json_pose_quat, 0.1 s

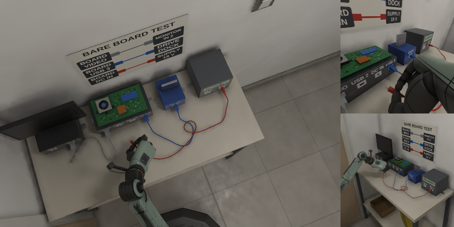R 610 59 76, 48 23 -85, 52 -85 5, 0, tips 23 42 129, 25 65 131, 8 54 76, -13 51 67. Camera 354 -27 1418, 25 -7 -97, -28 -96 0
{"arm": {"position": [0.610, 0.059, 0.076], "rotation": [0.048, -0.924, -0.265, -0.272], "gripper": 0.000, "thumb": [0.023, 0.042, 0.129], "index": [0.025, 0.065, 0.131], "middle": [0.008, 0.054, 0.076], "ring": [-0.013, 0.051, 0.067]}}

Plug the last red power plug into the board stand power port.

{"arm": {"position": [0.626, 0.050, 0.066], "rotation": [0.021, -0.946, -0.171, -0.275], "thumb": [0.026, 0.056, 0.122], "index": [0.028, 0.053, 0.123], "middle": [0.008, 0.053, 0.076]}}
